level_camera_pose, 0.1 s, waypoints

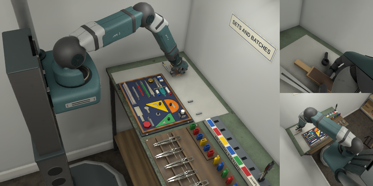R 249 1067 1262, -19 97 16, 92 13 36, 12, tips 17 28 107, 17 65 108, 7 44 70. Base. Camera 1893, 2 70 72, 100 -3 0
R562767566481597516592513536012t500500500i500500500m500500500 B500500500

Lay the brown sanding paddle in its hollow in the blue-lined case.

R561758564481597516593513536000t500507498i501492497m500500496
